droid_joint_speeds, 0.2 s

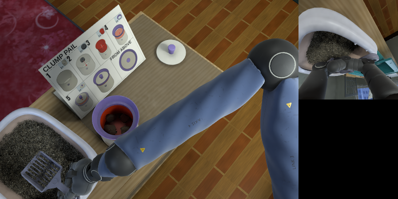R joints 125 26 -117 120 -36 -1 49, 713 108 182, 33 51 -80, -76 65 10, 0, tips 0 -2 164, 15 -27 118, -15 32 179. Torso joints 531. Base. Camera 444 -29 1173, 30 -26 -92, -65 -76 0

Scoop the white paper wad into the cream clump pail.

[0.05, 0.17, -0.10, 0.05, 0.06, 0.05, -0.13, 1.00, 0.000, 0.000, 0.000, 0.000, 0.011, 0.010, 0.000, 0.000, 0.000, -0.001, 0.000, -0.004, -0.02]
